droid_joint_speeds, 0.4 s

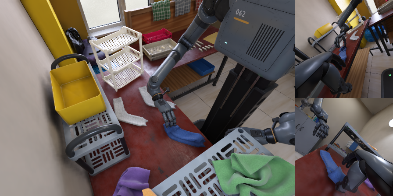R joints -7 33 -25 99 103 -57 -92, 369 -72 45, 8 57 -82, 11 81 57, 57, tips 17 10 124, 27 84 124, 6 84 124, -16 84 121. L joints -60 53 -32 125 -7 5 6, 158 177 57, 18 -17 -97, -69 68 -25, 52, tips 17 -12 124, 27 -81 124, 6 -81 124, -16 -82 121. Torso joints 756. Base. Camera 669 255 743, -30 -59 -75, -87 49 -3

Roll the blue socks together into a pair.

[0.02, -0.03, -0.02, -0.07, -0.01, 0.00, -0.03, 0.40, 0.000, 0.000, 0.000, 0.000, 0.000, 0.000, 0.000, 0.000, 0.000, 0.000, 0.000, 0.000, 0.00, 0.00, 0.00, 0.00, 0.00, 0.00, 0.00, 0.46, 0.000, 0.000, 0.000, 0.000, 0.000, 0.000, 0.000, 0.000, 0.000, 0.000, 0.000, 0.000, 0.000, 0.000, 0.000, 0.000]
